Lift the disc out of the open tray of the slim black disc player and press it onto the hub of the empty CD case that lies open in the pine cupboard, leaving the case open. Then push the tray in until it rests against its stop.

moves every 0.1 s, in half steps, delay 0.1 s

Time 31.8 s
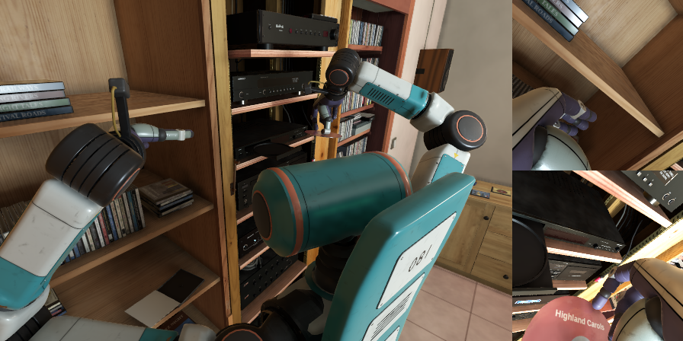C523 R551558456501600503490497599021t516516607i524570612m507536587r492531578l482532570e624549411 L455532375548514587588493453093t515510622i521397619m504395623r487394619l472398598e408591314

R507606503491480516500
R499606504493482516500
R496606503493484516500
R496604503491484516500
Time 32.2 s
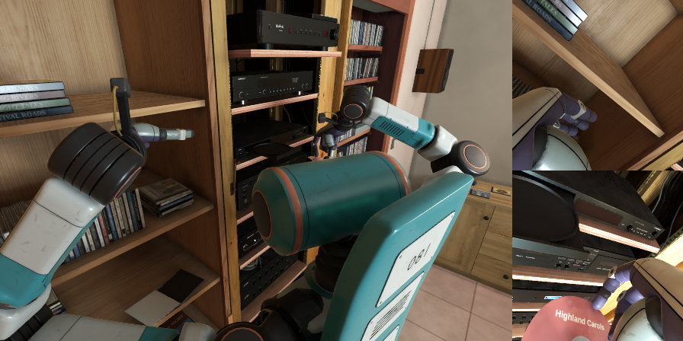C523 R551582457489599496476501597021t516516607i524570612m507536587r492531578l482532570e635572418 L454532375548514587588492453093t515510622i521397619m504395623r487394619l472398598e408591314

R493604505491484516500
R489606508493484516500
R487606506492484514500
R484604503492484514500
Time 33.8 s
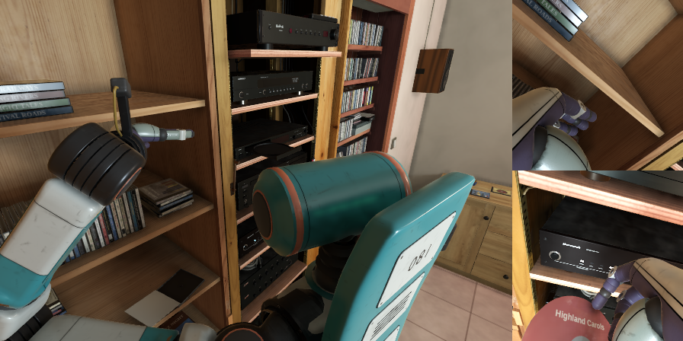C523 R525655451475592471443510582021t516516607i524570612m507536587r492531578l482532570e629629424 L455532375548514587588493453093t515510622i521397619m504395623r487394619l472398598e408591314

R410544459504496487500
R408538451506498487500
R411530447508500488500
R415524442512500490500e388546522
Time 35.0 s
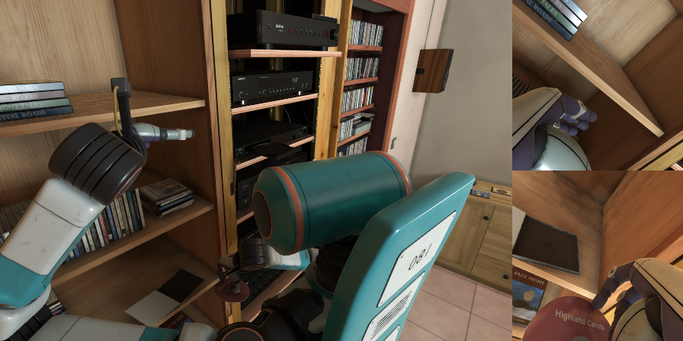C523 R469668413494600507447491584021t516516607i524570612m507536587r492531578l482532570e550657427 L454532375548514587588493453093t515510622i521397619m504395623r487394619l472398598e408591314

R424516485516502485500e411478481
R438518503512502486500
R451516513506502489500
R466514516502500489500
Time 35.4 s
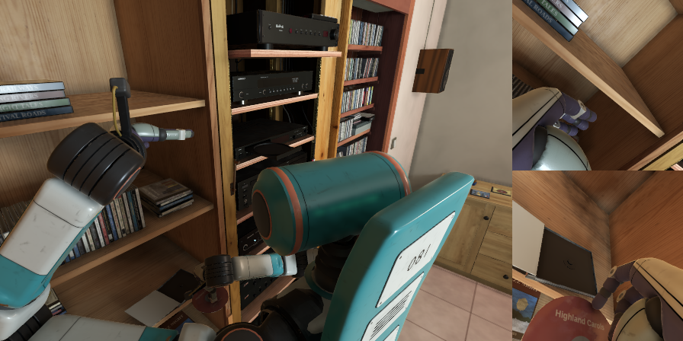C523 R455671413505599516447489584021t516516607i524570612m507536587r492531578l482532570e534653423 L454532375548514587588492453093t515510622i521397619m504395623r487394619l472398598e408591314

R484508511
hold
hold
hold
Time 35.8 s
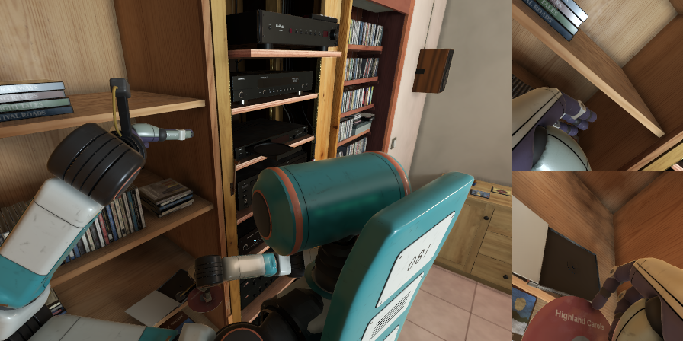C523 R453673414507598517447490584021t516516607i524570612m507536587r492531578l482532570e533652423 L454532375548514587588493453093t515510622i521397619m504395623r487394619l472398598e408591314

hold
hold
R483504517500508500500
R464510539500516500500
R449514556500522500500
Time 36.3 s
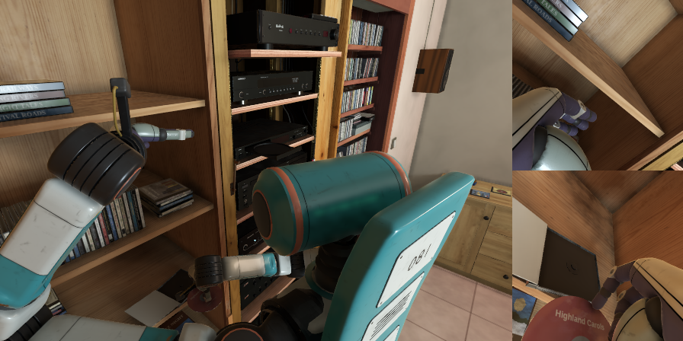C523 R451673417508598516450490586021t516516607i524570612m507536587r492531578l482532570e530651422 L455532375548514587588493453093t515510622i521397619m504395623r487394619l472398598e408591314

R438518564500524500500
R436518564500524500500e449464487
R441518557502522500500e446448493
R450516549502518502500e453444496
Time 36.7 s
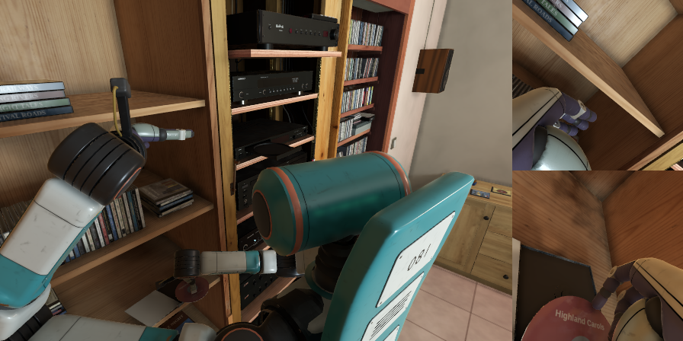C523 R438678430512598514466491594021t516516607i524570612m507536587r492531578l482532570e519644419 L454532375548514587588492453093t515510622i521397619m504395623r487394619l472398598e408591314

R456514540500512502500e459448495
R467512530500506502500e469458497
R479510518e480470500
R490504510
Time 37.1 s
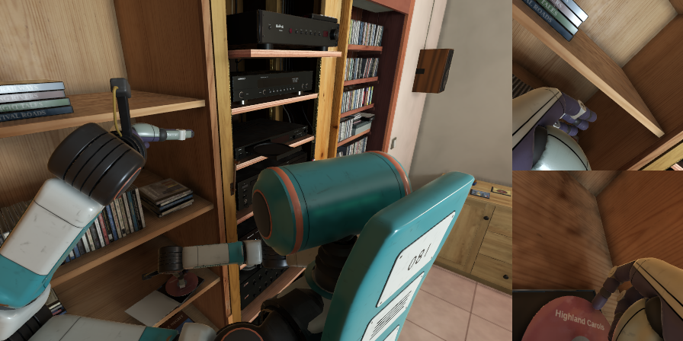C523 R429681438513598514474490596021t516516607i524570612m507536587r492531578l482532570e512635418 L454532375548514587588492453093t515510622i521397619m504395623r487394619l472398598e408591314

hold
R500498500500500500500
hold
hold
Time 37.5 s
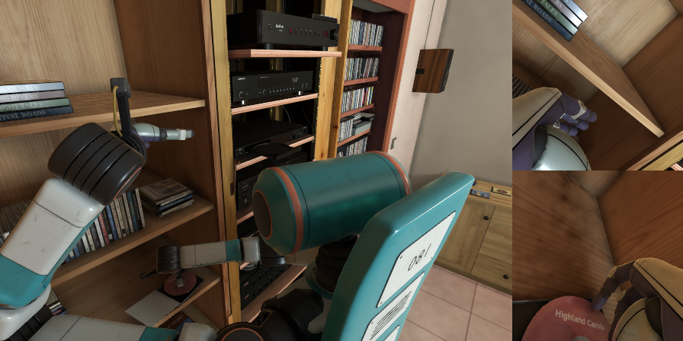C523 R428681439512598514474490596021t516516607i524570612m507536587r492531578l482532570e512634417 L454532375548514587588493453093t515510622i521397619m504395623r487394619l472398598e408591314

R502506498
R502512498500500502500e503498504
R502512498e501492506
R502506500e499490506
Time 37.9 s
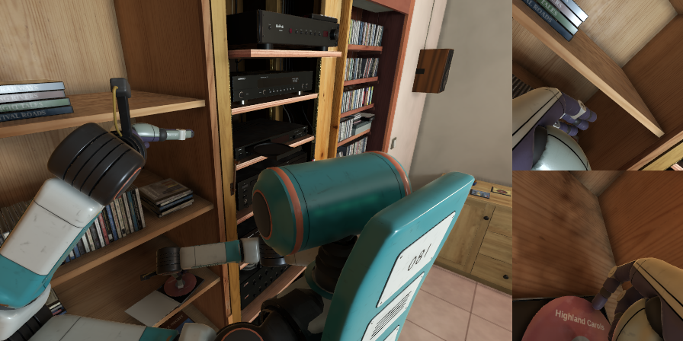C523 R428683439512598514474489596021t516516607i524570612m507536587r492531578l482532570e512633418 L454532375548514587588493453093t515510622i521397619m504395623r487394619l472398598e408591314

hold
hold
hold
hold
hold
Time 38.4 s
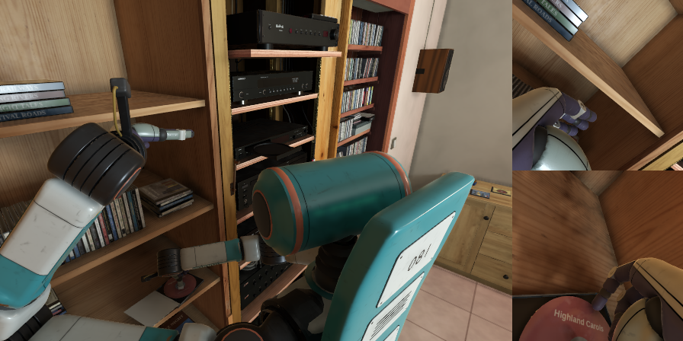C523 R428684439512598514474489596020t516517607i523569611m507536587r492531578l482532570e512633418 L454532375548514587588493453093t515510622i521397619m504395623r487394619l472398598e408591314

R500492500i499503501
R500484500i492511495e499484508
R502478500499500504500t500503500i492510501l501500500e505480517
R502478502495498507500t501512497i496496498m500499497r500499497l501499498e510484521
R504484501493498507500t500499500i499502496m499500500r499500500l500500501e516488522
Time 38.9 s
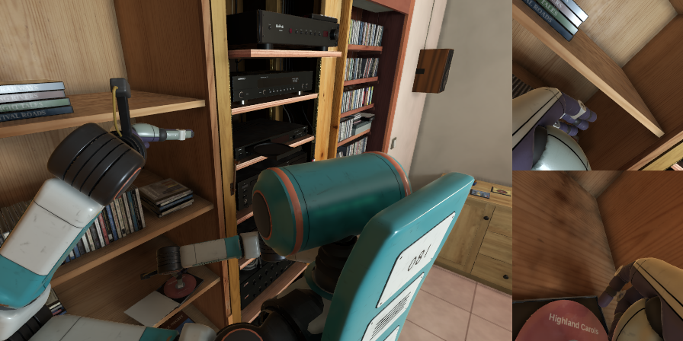C523 R428681439510599513474490596023t516519607i516578611m507536587r492531578l482532570e513630421 L454532375548514587588492453093t515510622i521397619m504395623r487394619l472398598e408591314

R502488502494500509500i500503494l500500501e513490518
R502494500r500501501e508494511
hold
hold
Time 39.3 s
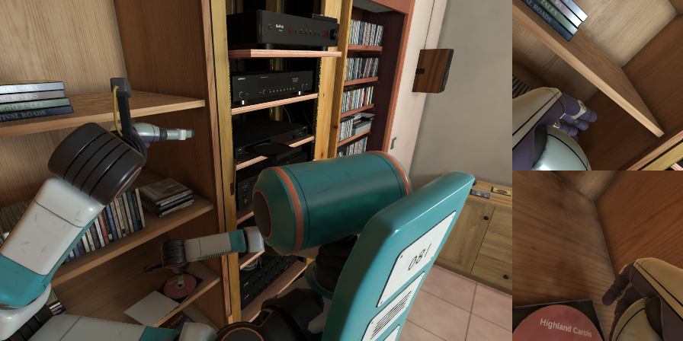C523 R428679439505599510474492596025t516517607i516579605m506536587r491531578l482532570e515628424 L454532375548514587588493453093t515510622i521397619m504395623r487394619l472398598e408591314

hold
R502504489498500502500t500502499i500498500e503496504
R506510479495500505500t501504498i501495500e506494509
R509516472495500507500t501504498e510504508
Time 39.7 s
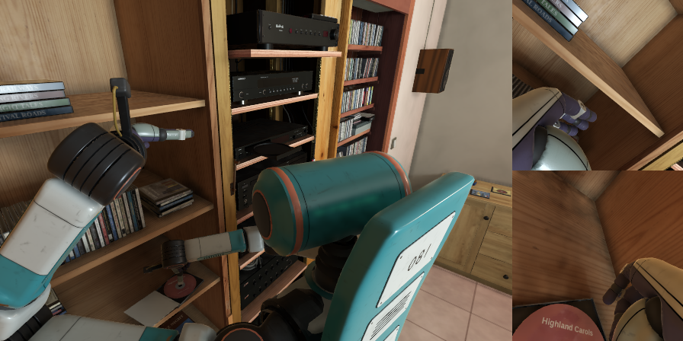C523 R428679437504600509474493596024t516518606i516579605m506536587r492532578l482532570e515628425 L454532375548514587588492453093t515510622i521397619m504395623r487394619l472398598e408591314

R509516470495500507500t501504498i500495500e511512506
R508514474495500505500t501504499i500495500e509512503
R505510481497500505500t500501500i499500500
R502504489t500509498i501491497m501500498r500499498l501500499
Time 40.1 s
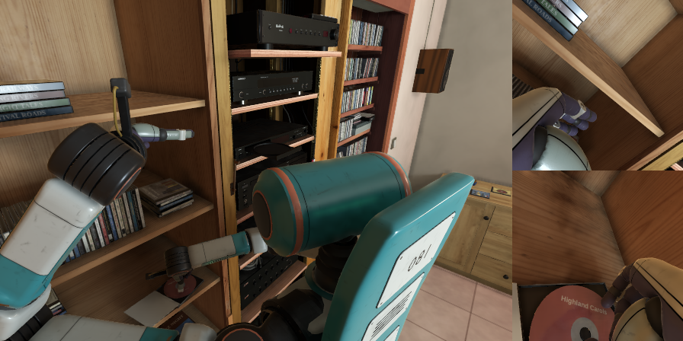C523 R430682432499600505474495596016t517523604i517573605m506536587r492532578l482532570e517630426 L454532375548514587588493453093t515510622i521397619m504395623r487394619l472398598e408591314

Rt500501500i500499500m501500500r500500499l500501500
Rt501504499i501495499r500500499
Rt501512495i502487494m500499497r500499496l501500498
R500500500t500498500i500501501m499500501r499500500l501500501
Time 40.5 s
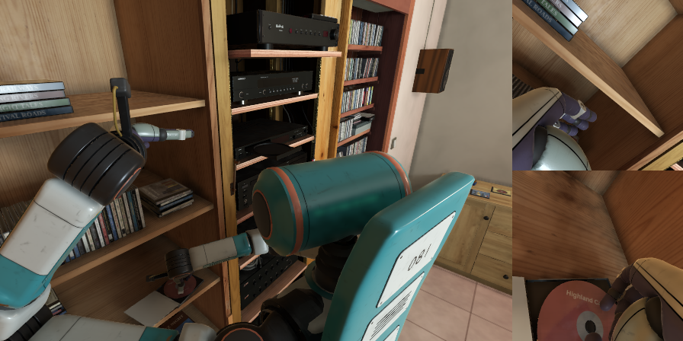C523 R430683431499600505474495596009t518528603i518568604m507536586r492531578l482533570e517630426 L454532375548514587588493453093t515510622i521397619m504395623r487394619l472398598e408591314

R500504500r500500501
R502508498m500501502
R502510498l500500501
R500512500
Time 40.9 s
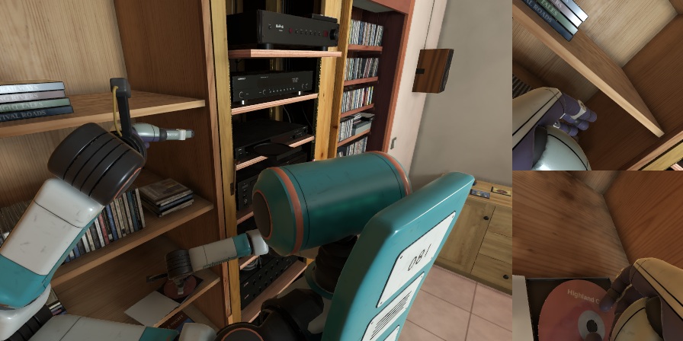C523 R430684430499600505474495596012t517526604i518570605m506536587r492531578l482532570e518631425 L454532375548514587588493453093t515510622i521397619m504395623r487394619l472398598e408591314

R500512500
R502514500t500500501
R502518500
R502522500
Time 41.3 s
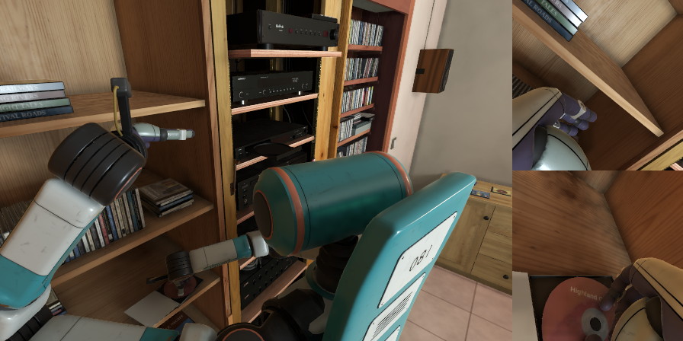C523 R430685430498600505474494596012t517526603i517571605m506536587r492531578l482532570e517632425 L455532375548514587588493453093t515510622i521397619m504395623r487394619l472398598e408591314

R502526502t501499502
R502532502t501499503
R502536502t501500502
R502538502t501504500i500495499m500499498r500499497l501500498
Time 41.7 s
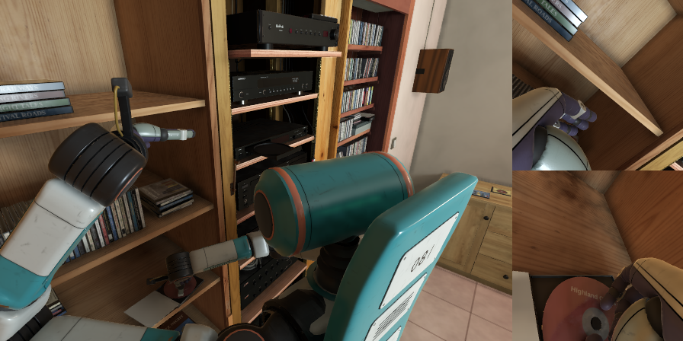C523 R430686430497600506474494596012t516526602i517571604m506536587r492531578l482532570e517632425 L455532374548514587588493453093t515510622i521397619m504395623r487394619l472398598e408591314

R500502502t502509499i502490497m500498496r500499496l502499496
Rt502511498i502487496m500498496r500499496
Rt501509498i501490497m500498496r500499496l502499496
Rm500498496r500499496l502499496
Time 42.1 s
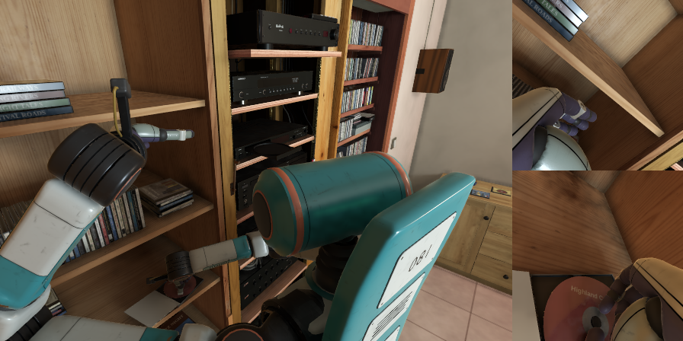C523 R429686431498600505474495596000t518534601i519560601m507534583r492530575l483531567e517632425 L454533376548514587588492453093t515510622i521397619m504395623r487394619l472398598e408591314

Ri500499500m500499496r500499496l501499496
Rm500499496r500499496l501499496
Rt499489505i498509505m500501505r500501503l499503506
Rt499484506i498512505
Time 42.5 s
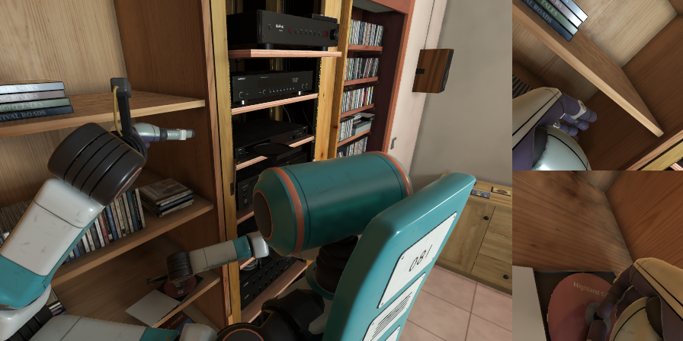C523 R430686431499600505474495596000t518537600i519558601m507533578r492529571l484530562e517632425 L454532375548514587588492453093t515510622i521397619m504395623r487394619l472398598e408591314

Rt498483506r499501504l499502508
Rt499486503i499506501m500501503r499501503
R500506498500500500500m500501502l500500502
Ri500501500m500501501l500500502
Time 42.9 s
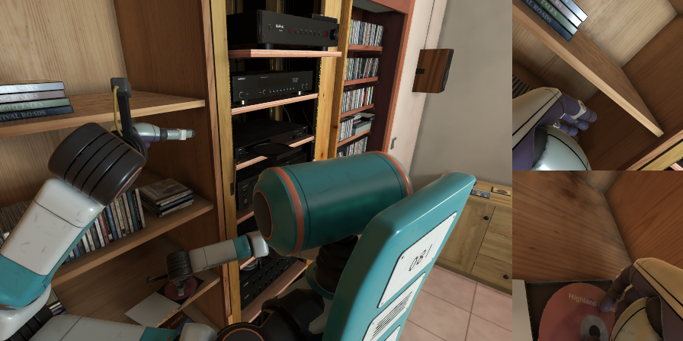C523 R430685431498600505474495596014t516522605i517570605m507534585r491531578l482532570e517632425 L455532375548514587588493453093t515510622i521397619m504395623r487394619l472398598e408591314

R504508497t501492500i499503500m500502501
R512494490t501489501i499506500
R521474482t501485501i499509502
R540460471502498498500t499485504i498510507
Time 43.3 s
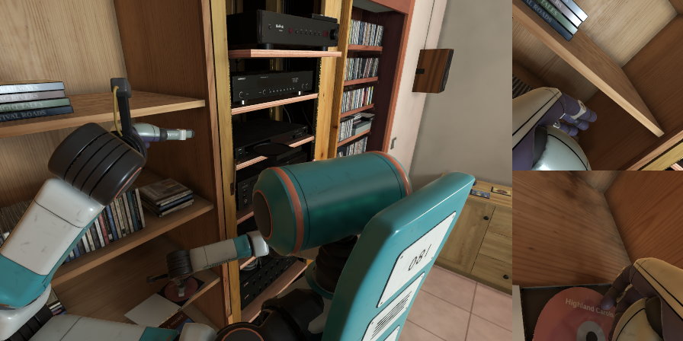C523 R431684429499600504474495596026t516514607i517575605m507536586r491531578l482532571e519631426 L454532375548514587588492453093t515510622i521397619m504395623r487394619l472398598e408591314

R560456459503494495500t499493508i499511511e530488529
R577458454504488489500t499497511i499510513e534486533
R585460454507482483500t500497510i500507509e532482531
R588462456508478478500t502495506i500508503e526460534
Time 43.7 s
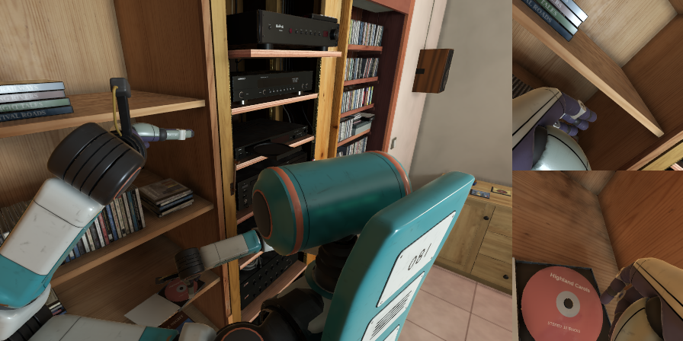C523 R445675421503600507468494594044t515504618i515589620m507536586r491531578l482532571e526629433 L455532375548514587588493453093t515510622i521397619m504395623r487394619l472398598e408591314

R586460460510474476500t503491503i501510499e519426537
R588458470508472476500t502489501i501511497e521402539
R591456484504470479500t500491500e535400538
R590452504501468482500t497495500e560418540
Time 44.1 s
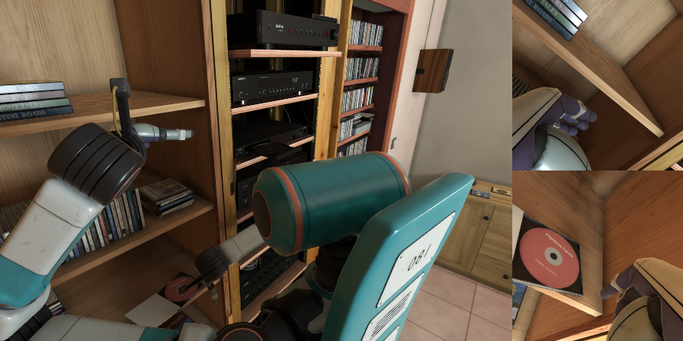C523 R464666414516597516449494586060t518493622i516601619m507536586r491531578l482532571e532611441 L454532375548514587588492453093t515510622i521397619m504395623r487394619l472398598e408591314

R588450525495466485500e594440546
R581448543492466489500e618452546
R573448558489466494500e638460536
R567448567487468498500e657466527
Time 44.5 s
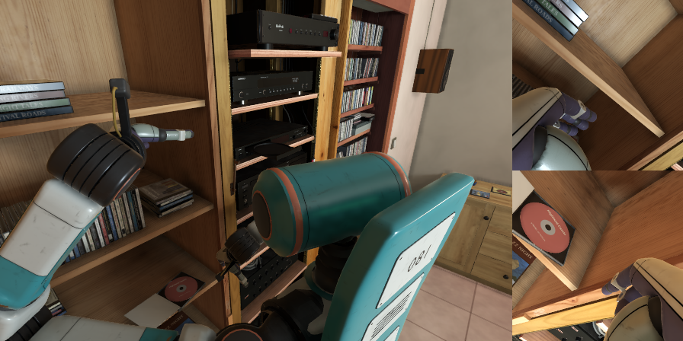C523 R482656421520596518429502570065t515490622i516603619m507536586r491531578l482532571e556600451 L454532375548514587588492453093t515510622i521397619m504395623r487394619l472398598e408591314

R565450570486468500500
R563448568489470504500
R563444570492472510500
R564444566494474513500
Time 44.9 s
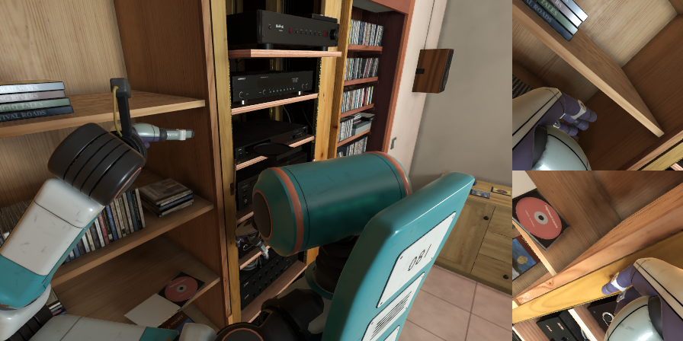C523 R496644436514598514414506551065t515490622i516603619m507536586r491531578l482532571e590596450 L454532375548514587588493453093t515510622i521397619m504395623r487394619l472398598e408591314

R568442561497476517500
R571440557500478520500
R573438554503482526500
R571438548505484530500
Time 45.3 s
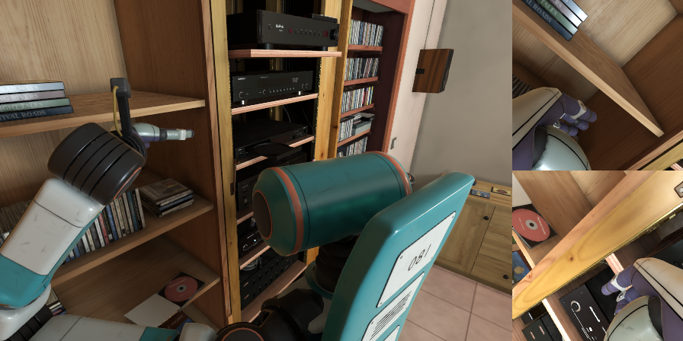C523 R510632449498599513407493535065t515490622i516603619m507536586r491531578l482532571e619597438 L454532375548514587588493453093t515510622i521397619m504395623r487394619l472398598e408591314

R570438540508486531500
R568436531510490533500
R567432521510492535500
R565428509512492534500
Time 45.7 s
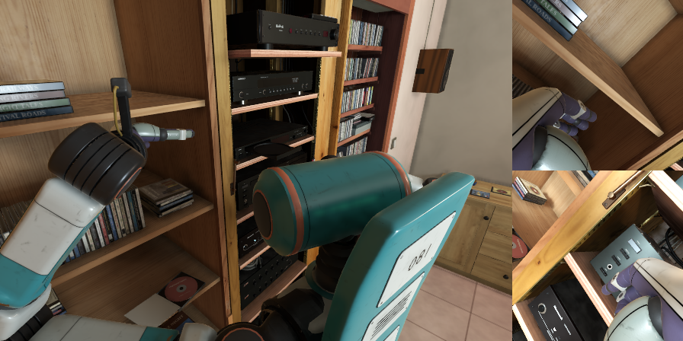C523 R524617457473594518408469525065t515490622i516603619m507536586r491531578l482532571e639599421 L454532375548514587588493453093t515510622i521397619m504395623r487394619l472398598e408591314

R564424497516494532500
R559422479518498531500e551522420 Le500498500
R555422464517502529500
R549420457519504529500
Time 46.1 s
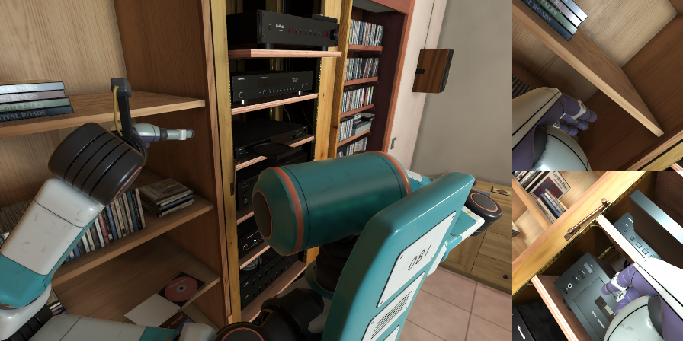C523 R537600455450582528419444517065t515490622i516603619m507536586r491531578l482532571e650603403 L455532375548514587588493453093t515510622i521397619m504395623r487394619l472398598e407591314

R545422454519504527500
R527432469516504524500
R503448491513502518500
R480470516508500511500
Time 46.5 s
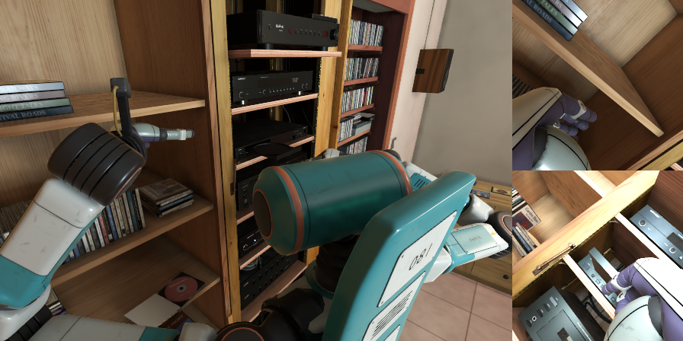C523 R544584448437567540431428511065t515490622i516603619m507536586r491531578l482532571e654608394 L455532375548514587588493453093t515510622i521397619m504395623r487394619l472398598e408591314

R467490530
R472500523
R487500508
hold
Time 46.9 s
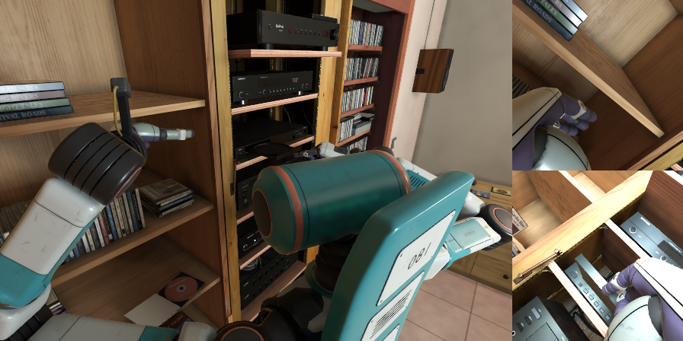C523 R538582453435564541433426510065t515490622i516603619m507536586r491531578l482532571e652605400 L454532376548514587588492453093t515510622i521397619m504395623r487394619l472398598e407591314

hold
R491496508500502502500
R479492520
R465492531
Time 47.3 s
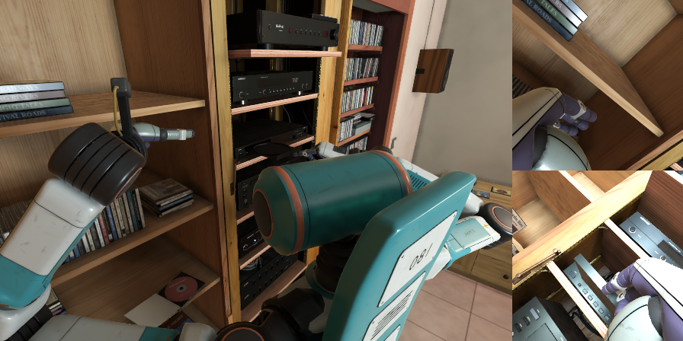C523 R537581454435563542434425510065t515490622i516603619m507536586r491531578l482532571e650603402 L455532375548514587588493453093t515510622i521397619m504395623r487394619l472398598e407591314

R456496538
R451500545i499503499
R448500548
R448500548i499504499
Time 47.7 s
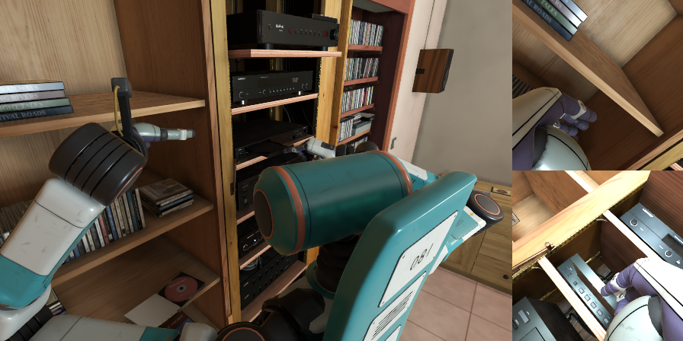C523 R528580462434563541434425510063t515490622i516601620m507536586r491531578l482532571e644599414 L455532375548514587588493453093t515510622i521397619m504395623r487394619l472398598e408591314

R449500548i499505498
R453500543
R458500538i499506498
R467500532
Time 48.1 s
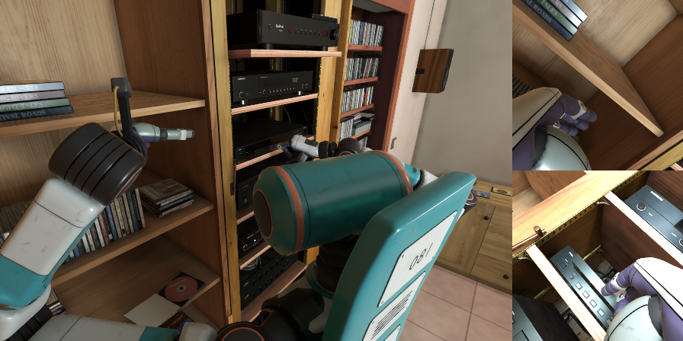C523 R518580471434563541434425510064t515490622i516602619m507536586r491531578l482532571e635597425 L455532375548514587588493453093t515510622i521397619m504395623r487394619l472398598e407591314

R474498525i499505498
R486498513i499504498
hold
hold
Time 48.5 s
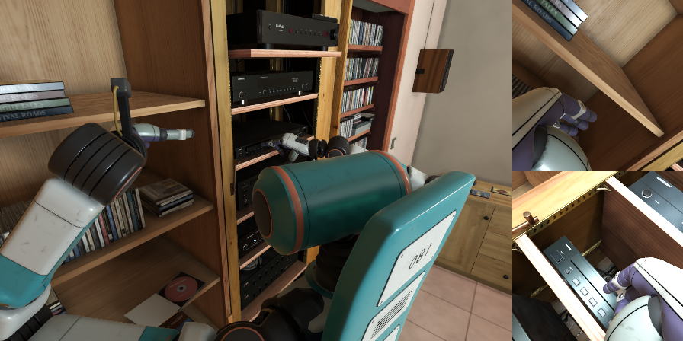C523 R513580476434563542434425510066t515490622i515606617m507536586r491531578l482532571e632597428 L454532375548514587588493453093t515510622i521397619m504395623r487394619l472398598e407591314

Ri500501500
Ri500499500
Ri500498501
R498500500i500497501
R494500503
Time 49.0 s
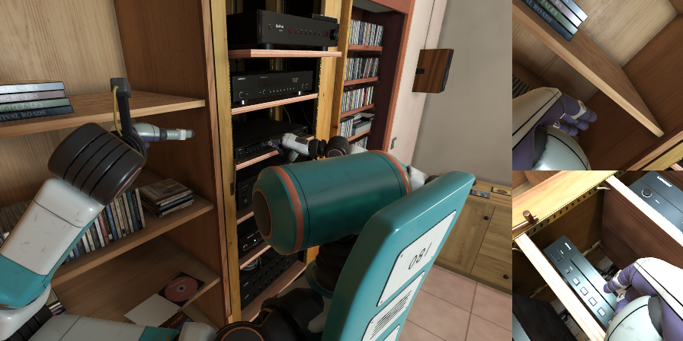C523 R513580476434563542434425510066t515490622i515605618m507536586r491531578l482532571e632597428 L454532375548514587588493453093t515510622i521397619m504395623r487394619l472398598e408591314

R491500508500500498500i501498501
R489502508i501498501
R489502508i501497501
R491502508
